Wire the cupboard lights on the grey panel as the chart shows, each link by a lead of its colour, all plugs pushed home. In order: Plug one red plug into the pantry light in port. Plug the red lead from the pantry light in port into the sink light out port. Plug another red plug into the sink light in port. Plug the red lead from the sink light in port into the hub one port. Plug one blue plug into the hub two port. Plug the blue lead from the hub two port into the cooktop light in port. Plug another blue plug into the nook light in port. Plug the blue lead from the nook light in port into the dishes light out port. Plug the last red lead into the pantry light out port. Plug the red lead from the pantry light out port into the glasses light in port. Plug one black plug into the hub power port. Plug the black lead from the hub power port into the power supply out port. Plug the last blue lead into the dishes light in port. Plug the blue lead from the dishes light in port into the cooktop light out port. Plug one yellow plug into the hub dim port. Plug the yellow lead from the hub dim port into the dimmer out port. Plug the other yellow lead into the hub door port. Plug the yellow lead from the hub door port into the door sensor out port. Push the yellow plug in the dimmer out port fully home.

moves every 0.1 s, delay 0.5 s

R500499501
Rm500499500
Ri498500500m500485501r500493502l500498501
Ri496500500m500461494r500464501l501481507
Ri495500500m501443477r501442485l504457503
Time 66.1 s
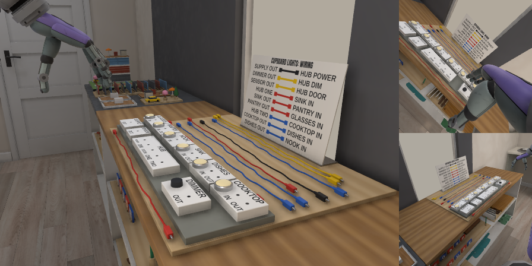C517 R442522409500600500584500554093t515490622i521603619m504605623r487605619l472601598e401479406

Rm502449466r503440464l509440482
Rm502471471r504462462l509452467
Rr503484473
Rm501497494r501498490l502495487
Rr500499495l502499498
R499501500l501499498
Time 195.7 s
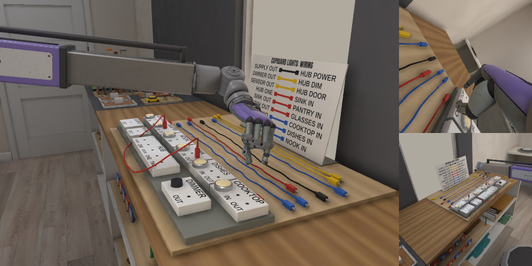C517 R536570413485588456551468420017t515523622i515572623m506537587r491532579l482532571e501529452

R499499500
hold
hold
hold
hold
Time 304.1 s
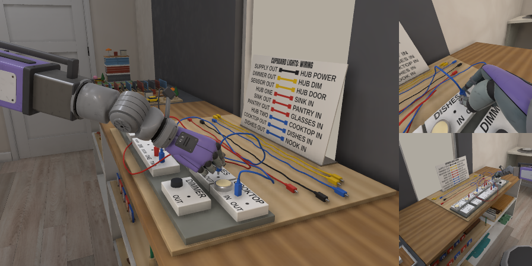C517 R513569419541569560579505439000t514538622i516560622m507533571r492529565l483531558e444530409

R500501502491500506500t501510496i501489497
R501500502485499510500t501512496i502487497
R502498502480499513500t501514495i502485496l501500500
R502498502478499514500t501516494i502484495
R502498502478500514500t502519492i502484494
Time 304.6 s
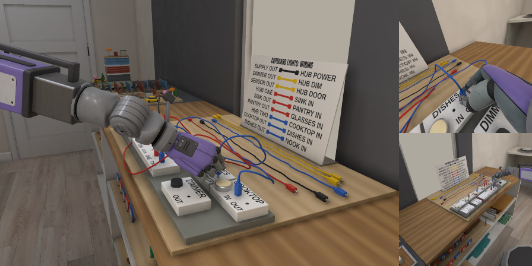C517 R513571419541570559579505439000t514538622i516560622m507533571r492529565l483531558e445531409

R502498502479500514500t502518493i502486496
R502499503481500512500t503520492i503484495
R501499502486499509500t503519492
R500500501
R500500500497500501500
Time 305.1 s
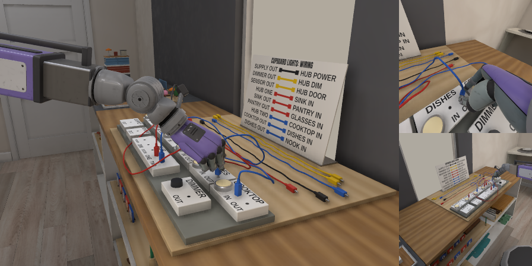C517 R513571419523591533579502439000t513537622i516558621m507533570r492529564l483531557e453523419

R500500500499500500500
hold
hold
R500502500499500501500t505521491i501484494
R501503500497500502500i501483494
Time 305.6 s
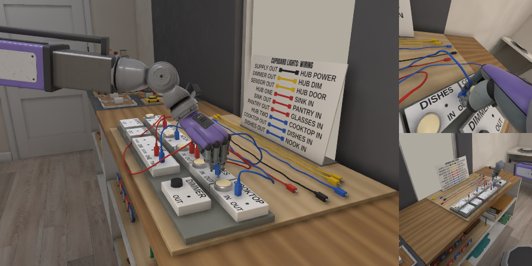C517 R513571419511598514579500439000t512537622i518558622m507533570r492529564l483531557e458519426

R501505500
R500507500i503482494
R499508499
R499509499
R499510499
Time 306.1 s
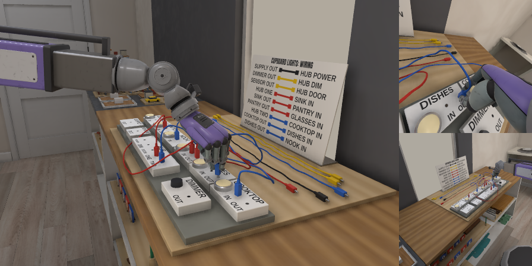C517 R513571419509599513579500439000t513537622i516558621m507533570r492529564l483531557e459519427

R500510500
hold
hold
hold
hold
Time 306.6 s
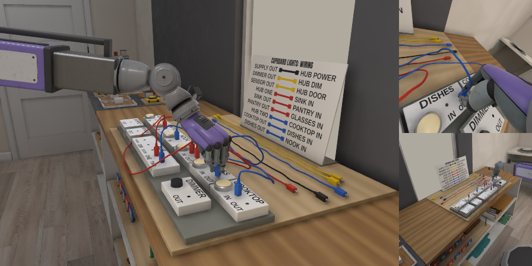C517 R513574419509599512579500439000t513537622i516558621m507533570r492529564l483531557e460521427

R501503501
R501504501
R501505501
R500505500
R500505500
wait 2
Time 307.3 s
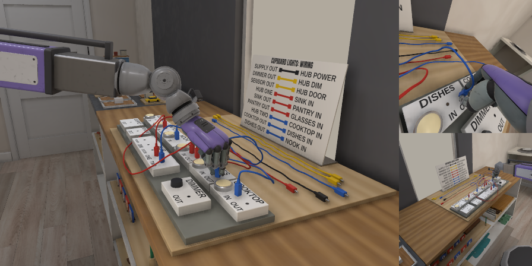C517 R513574419509599511579500439000t512537622i516558621m507533570r492529564l483531557e460522428

R500503500t503511496i501491497r500500499
R500502500t500499500i500499500r500500501l500500501
R500501500i500501500r499500500l499500500
R500500500t500499500r500500499l501500500
R500498500r500500499l501500500
Rt500499500i500501500l501500500
Rt500495500i499504501m500500501r500500501l500500501
Rt502491499i499508501m500501508r499501505l500500502
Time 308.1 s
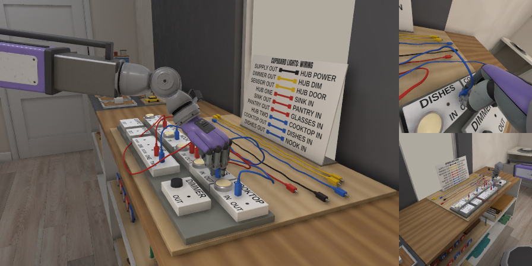C517 R513575419509599511579500439000t512536622i516560622m507533570r492529565l482531557e460522428

Rt503493500m500501507r500501506l500501508
Rm500500509l501500508
Rt501499500i500501500m499501506r500500506l500501509
R499495500m499501506r499500505l500501505
R499489499r499501503l500502504
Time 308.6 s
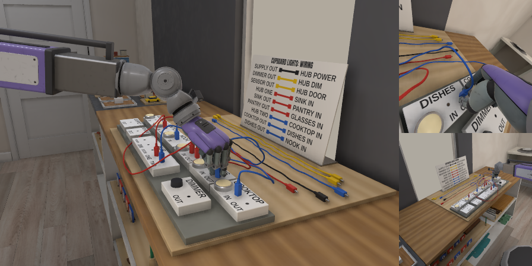C517 R514575419509599512579500439000t512532622i516563622m507533571r492529565l482530557e460522428

R498476498m500501503r500501502l500501502
R497462497m500501503r500501502l500501502
R500449498499499501500m500501502r500501502
R506446500497496503500l500500502
R515452502492490505500t500502500i500498500m500501501
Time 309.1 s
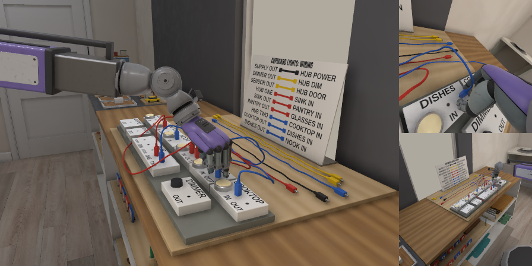C517 R514573419509599512579500439009t515527622i515568623m506534583r492530575l482531567e460520428

R525465504487483508500t501505499i500496499m500501500r500500499
R532478506482478509500t501501500i499500500r500500499
R536487507480476509500t500501500i500499500
R536493507478475507500t501508498i501492499m500499498r500499498l501500499
R535497506477476505500t500500501i500501500m500500501r500499500l501501501
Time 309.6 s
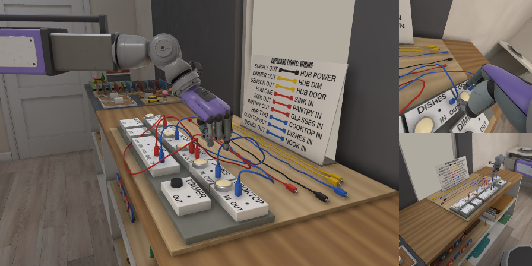C517 R515552418506599509581500442009t515527622i515568623m506536586r491531578l482532570e463501428

R534500507477475503500i500502500m500500501r500500501
R535503507476475501500r500500501
R534509506476475498500
R532516506477475496500t500499500r500500499
R529527505479476495500
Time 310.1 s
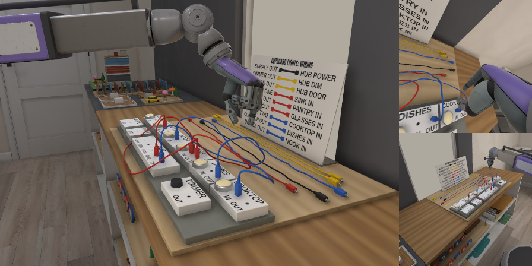C517 R531543420494597476597500477000t516533621i516562622m506536586r491531577l482532570e482496435

R526537504482479494500
R518548502487485495500
R509556501493492497500
R501556500498497498500
R499548500
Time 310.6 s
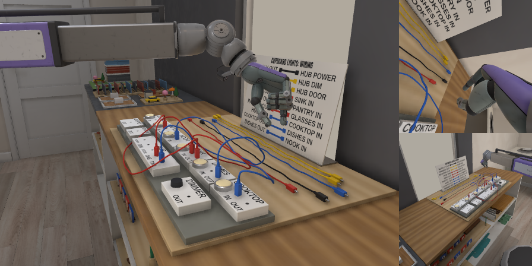C517 R549547422513578439598500521006t515530622i516566622m506536587r491531579l482533571e492508442

R498535500
R499521499
R498509499
R499502499
hold
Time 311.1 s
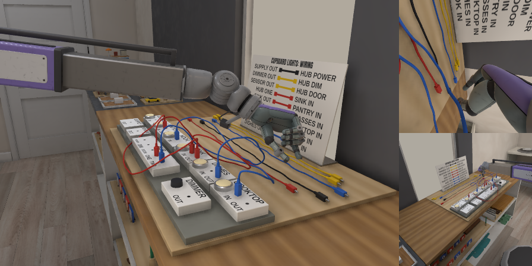C517 R557572422528567431593500538006t515530622i516566622m506536587r491531579l482533571e493533442

hold
R498503500500499500500
R498506501
R498508501500499500500
R499508500
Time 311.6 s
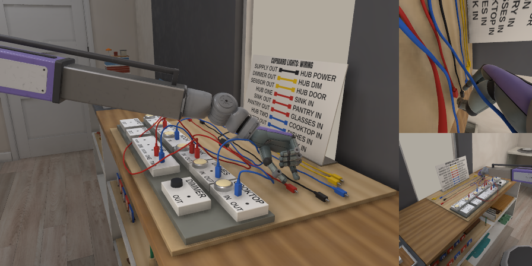C517 R556580422528567431593500538006t515530622i516566622m506536587r491531579l482533571e493539442

R499508499
R499506500t500502500i500503501
R499504500t500506500i499500500
R499502500i500498500
R500502499t501506500i500496500
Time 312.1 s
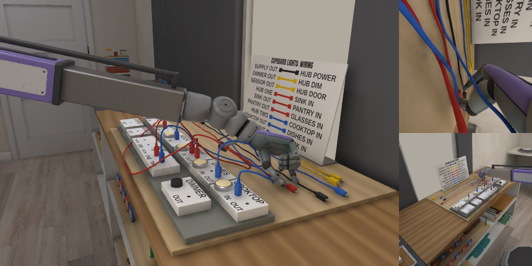C517 R556584423529567432592500539006t515530622i516566622m506536587r491531579l482533571e492541442

Rt502506500
Rt502506499i500496499
Rt503508499i501495499
Rt503508499i501497500
Ri500499500
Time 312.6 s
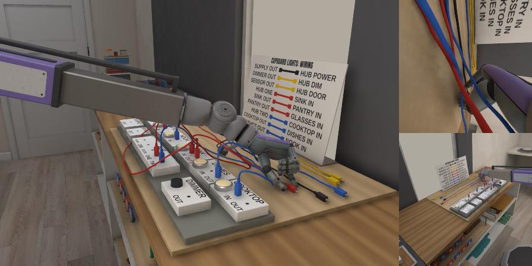C517 R556586423529567432592500539003t513532623i515565623m506536587r491531579l482533571e492543442

Rt502507499
Rt502507499i500497499
Rt503507499i501495499
Rt503508499i501498500
R500502499t503505498i500504501
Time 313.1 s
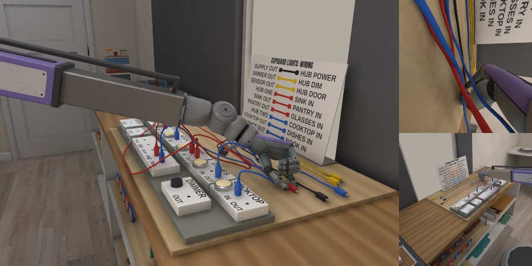C517 R556586423529567432592500539000t513537623i516564622m506536587r491531579l482533571e492543442

Rt503512495i500498499m500498498r500499498l500500499
Rt504520492i501489497m500498496r500499496l501499496
R500498499t504523491i502485496m500498496
R500490499m500498496r500499496l502499496
R500475499m500498496r500499496l502500496
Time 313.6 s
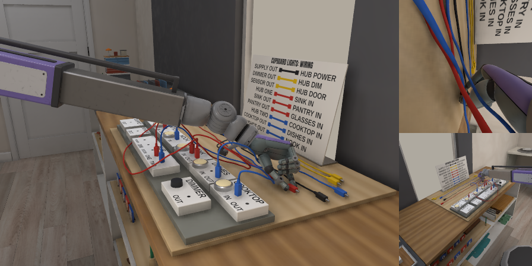C517 R556586423529567432592500539000t512538624i516563622m506537588r491531579l482533571e492543442

R499457499t503515494i501491498r500499496l502500496
R499444500t503511496i501495499m501498496r500499496l501499496
R499436500m501498496r500499496l500499496
R492437508504500502500t502511496m500498496r500499496
R479447520510501505500t502512496i501493499m500498496r500499496
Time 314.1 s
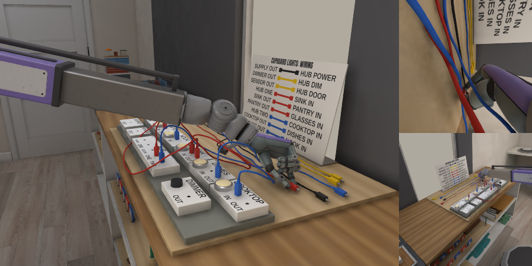C517 R556582423529567432592500539000t513541623i516563622m506537585r492530574l483531565e492540442

R468458533516501507500t502514495i501491498m500498496r500500496l500501498
R461467540520502509500t502515494i501489497m500498496
R458475543522502510500t502516494i502487497r500500497
R456480545523502511500t502517493i502485497m500499496r500500497
R455485546524501511500t502519492i502484496m501499496r500500497l501500500
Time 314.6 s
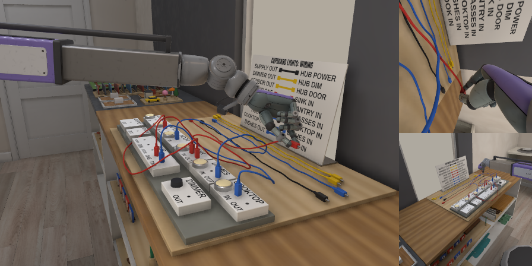C517 R553554426527572436592500539000t515541623i516564623m506537583r492528569l483530559e489513443

R454488547524501511500m501499496
R455492545524502512500m500499496
R455494546524502512500m500499496
R454496547524501512500
R453498547524501512500m500499496
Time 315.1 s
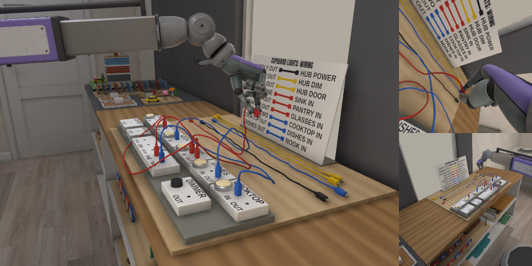C517 R532542449512593467593501537000t515542623i515564622m506537580r492528565l483531557e476495449

R454500546524501512500
R455501546524501513500
R455502546525501513500i503483496m501499497
R454504546525501513500
R454509546524501512500
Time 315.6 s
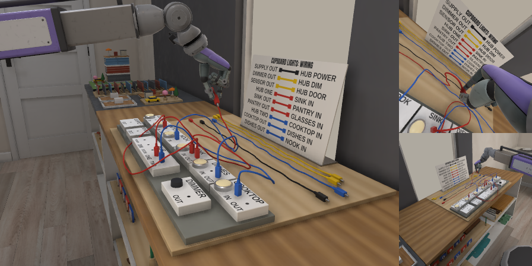C517 R508539474494600506593504536000t514543623i515564622m506536577r492528565l483531557e462491453

R455513546524500512500i502485496m500498498
R464527536519500510500
R479546520511500506500
R493556506
R499552501i502484496m500499497
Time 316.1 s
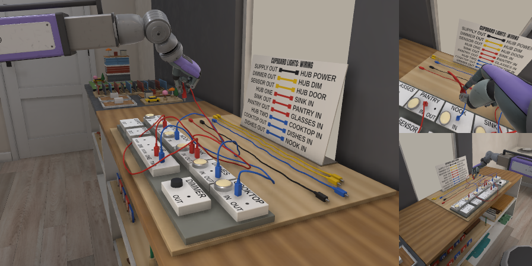C517 R486540499476586544593507537000t514542623i517563622m507535574r492528565l483531557e449498457

R499539499
R499523499500501500500
R499511499
R500503500500500500500t503513494i500489497m500499498
Rt503509496i500493498
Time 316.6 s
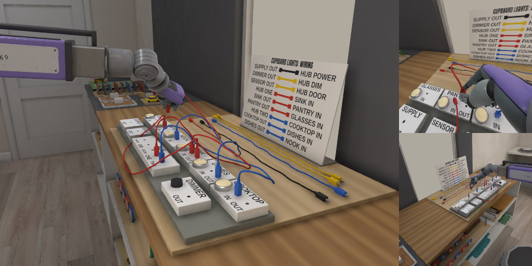C517 R476561510468575559592509539000t514542623i516564623m507534573r492528565l483531557e443520460

Ri500493499l500500501
Rm500499500r499501499l500500502
hold
hold
hold
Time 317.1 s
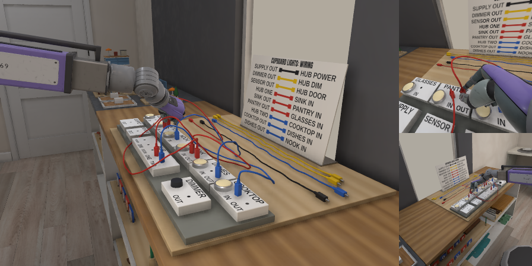C517 R476567510468574559592509538000t514542623i515565622m506534572r492528565l483531557e443525460

hold
hold
hold
hold
Rt500509497m500499501l501500502
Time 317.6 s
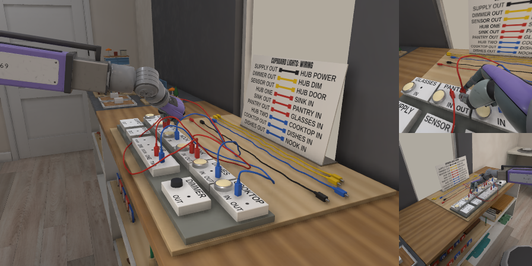C517 R476567510468574559592509538000t515542622i515565623m506533572r492529565l483531558e443525460

Rt500510496i501492498
R500502499i501491498m501500500l501500501
R501506499501500499500m501500499r500500498
R501507499m500500498l501500500
R501506499
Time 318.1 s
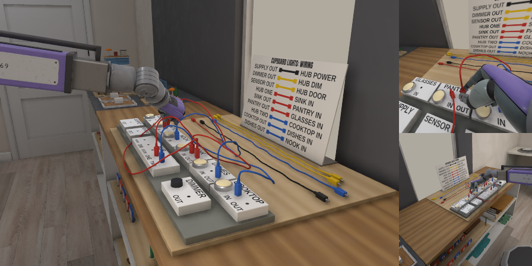C517 R476567510468574559592509538000t515542623i515564623m506533572r492529565l483531558e443525460

R500504499
R500504500
R499504500
Rt501512495i502489498r500500498
R498501500494500496500t500514494i502487497
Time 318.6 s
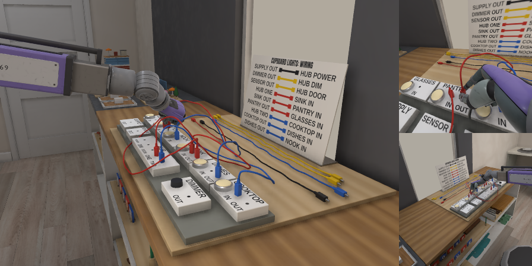C517 R476570510469574559592508538000t515542622i515564622m507533572r492529565l483531557e443528460

R497500500485500491500t500515493i502484496
R496499501478499487500t500517493i502482496
R495500502475499485500t501519492i503480495m500499498
R496500502475499485500t501519491i503479494
R496500503477499487500t501521490i503481494
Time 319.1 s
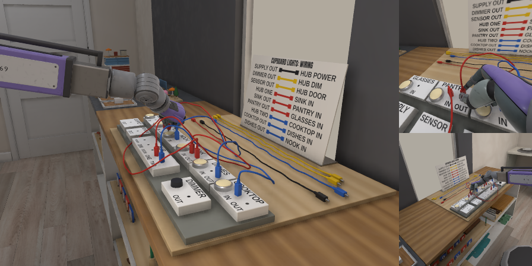C517 R476571509470576558592507538000t516543622i516565623m507533572r492529565l483531557e443528461

R498500502485499491500i503482495
R499500500493500496500t503523490i503481495l500499500
hold
hold
hold
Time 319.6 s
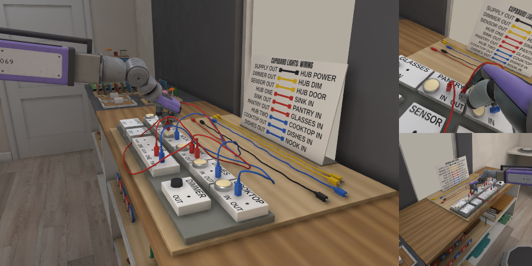C517 R475571509490597523593501538000t515542623i516563622m506533571r492529565l483531557e433520474

R500501499
Rt502525488i503480494l501501500
R500502499
R500503499
R500505499t503525488
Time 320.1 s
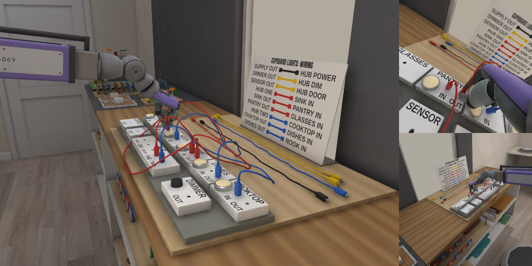C517 R475571509493598517593500538000t515542623i516563622m506533571r492529564l483530557e432519476

R500507499
R500509499
R500510499
R501509499
R500506499
hold
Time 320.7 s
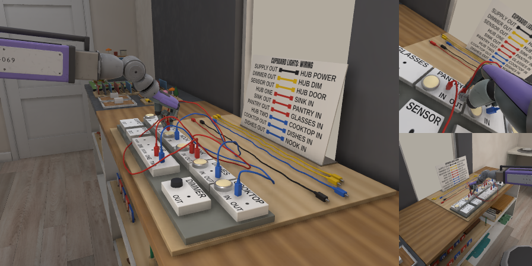C517 R475572510493598517593500538000t516542623i516563622m506533571r492529564l483531556e432520476

hold
R501503500
hold
R501504500
R501505500
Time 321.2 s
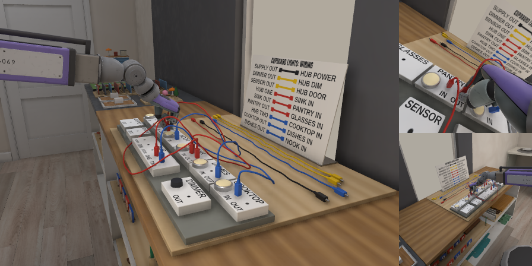C517 R475574509493598517593500538000t516543623i515564622m506533571r492529564l483531556e432522476

hold
R501505500
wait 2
R501504500t502521490i503481495m501499500r499500500l500500502
R501502500t500507496i501490498m500501503r499500506l501500506
R501501500t499491499i500501500m500501507r500501506l500500511
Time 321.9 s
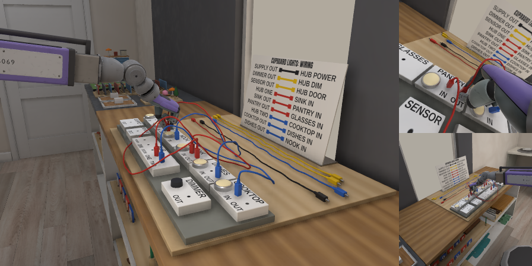C517 R475574509493598517593500538000t516543623i516564622m506533571r492529564l483531556e432522476

R500500500t499486499i499504500m500502509r500502511l500501509
Rt499485499i499505500l500501505
Rt500490500m500502508r499501506l500501502
Rt500497500i500501500m499502507l500501505
R500499499
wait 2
Rr500500499
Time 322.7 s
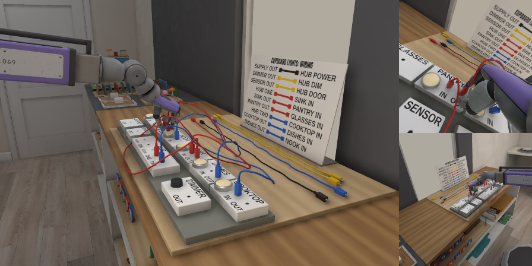C517 R475574510493598516593500538008t515528622i515567623m507535581r492531576l482532566e432522476

hold
hold
R500500499
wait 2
R500499499
hold
R500498499
R500493498
R501484497
R501469496
R502456496
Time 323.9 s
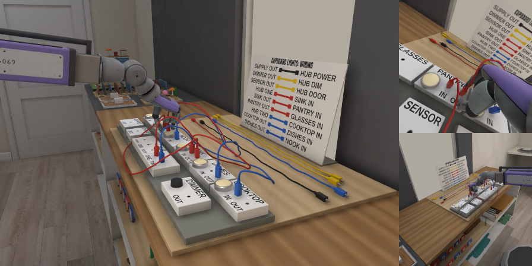C517 R475574509493598517593500538010t515527622i515567623m506537587r491531579l482532570e432522476

R502448501
R504449510501500501500t500501500
R509465528504500503500
R515483544507501505500t501508498i501493499m501499498r500500497l500500499
R518495554509501506500t500502500i500499500m500499500r500500499l500500501
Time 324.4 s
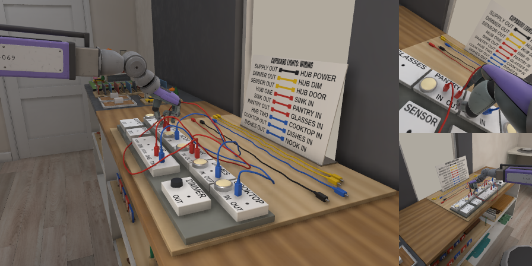C517 R476563508493598517593500538010t515527622i515567623m506537587r491531579l482532570e432513475

R519500556509501507500t500504499i500497499m500499499r500500498l501500500
R518505555509501507500t501510497i502490498m500499497r500499496l501500498
R518510554509501506500t500498501i500502501m500500501r500500499l500500501
R517515553509501506500t500503500i500498500m501500500r500500499l500500501
R517519551509501505500t499493502i498508501m500501502r500500501l500501502
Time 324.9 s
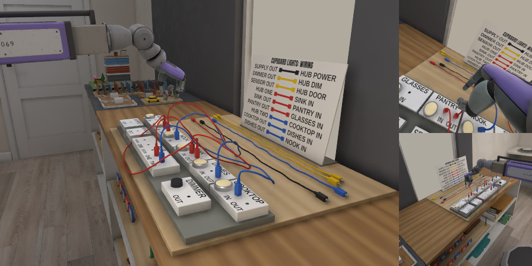C517 R481548524488596524593503537003t516532621i516564622m506536586r491531578l482532570e441501486

R516525549509501505500i499503500
R515529546508501505500
R513536541507501505500i500501500l500500501
R511541535506501504500
R507542520504500502500
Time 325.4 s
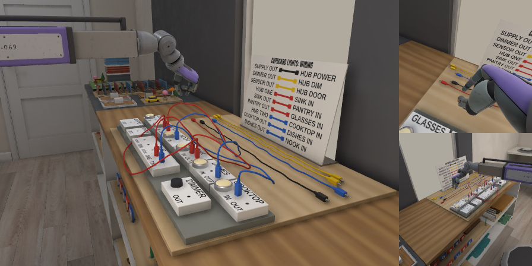C517 R490554552477590537593508536000t515534621i516562622m507536586r491531578l482532569e456508506

R502539507
R499528499
R499514498501501499500
R500506499
R500501499
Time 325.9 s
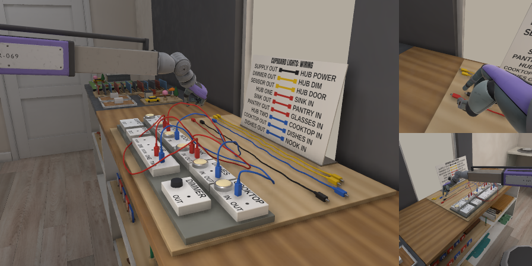C517 R497572572471584546592512537006t515530622i515566623m506536587r491531578l482532570e466525521

hold
hold
hold
hold
R499498499
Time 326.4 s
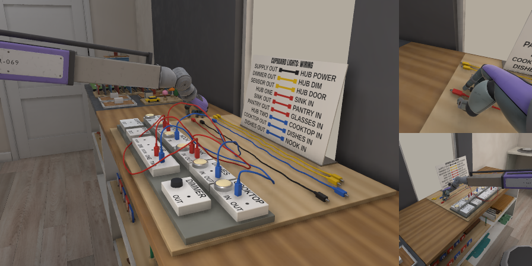C517 R497580572472583547592511537006t515530622i515566623m506536587r491531578l482532570e466533521

hold
hold
R500498498
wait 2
R500500503
R501501507
R502503509500499501500
R501503508
R500505504
R500506501
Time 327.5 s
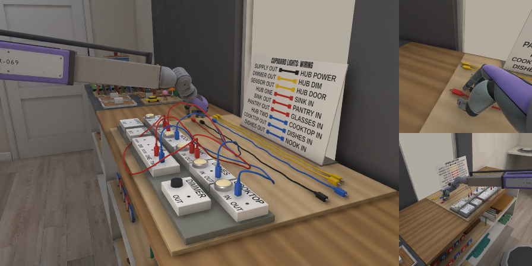C517 R497580572472583547592511537006t515530622i515566623m506536587r491531578l482532570e466533521

R500507499
R500506499t500501500i500502500
R499504498t500505500i500499500
R499502499
Rt500504500i500499500
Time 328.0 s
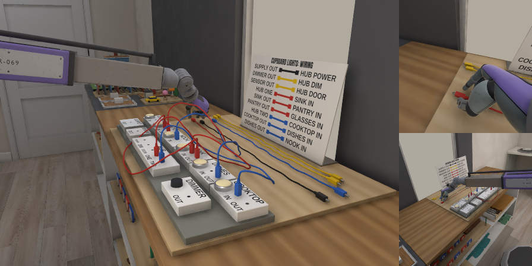C517 R497582576470583547592512537006t515530622i515566623m506536587r491531578l482532570e467535524

R499501499t500504500i500497499
hold
R499501499500500500500t500503500i500498500
Rt500503500i499500500
Rt500503500
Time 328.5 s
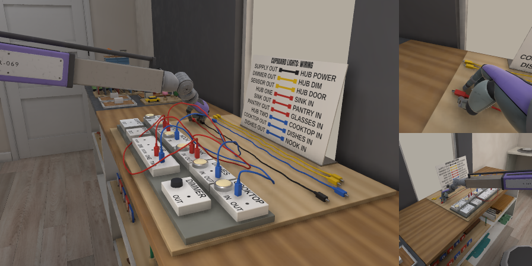C517 R497585576471583547592511537002t515534622i516566623m506536587r491531578l482532570e467537524

Rt500498500i500497499
Ri501495499
Ri500497500
R499501499i500499500
hold
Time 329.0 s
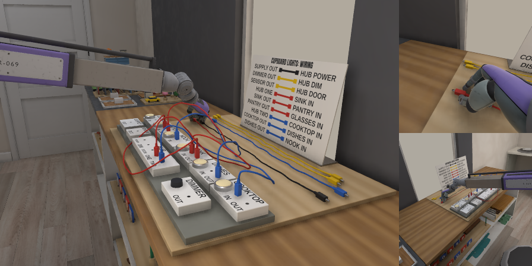C517 R497585576471583547592511537000t515538622i516566623m506536587r491531578l482532570e467537524

Ri500497499
R499501499i500495499
Ri500497499
Ri499499500
R498500499
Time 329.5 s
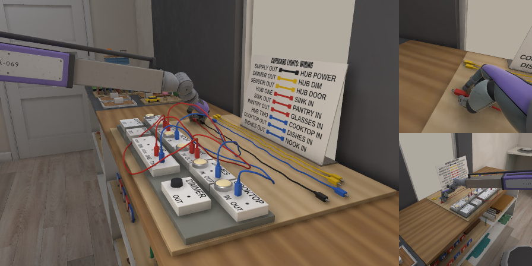C517 R498585576471583547592511537000t515535622i516565623m506536587r491531578l482532570e467537524

Ri500495499
Ri500497499
hold
Ri500501500
Ri500497500
